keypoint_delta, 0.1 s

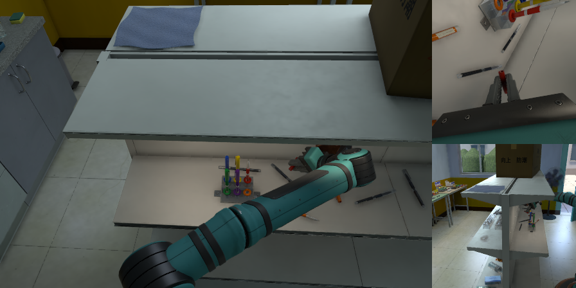R 215 821 640, -51 65 56, -58 -74 33, 12. Base. Camera 923, -3 74 67, 100 4 0

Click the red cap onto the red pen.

R464486479482447540491466515 B500500500
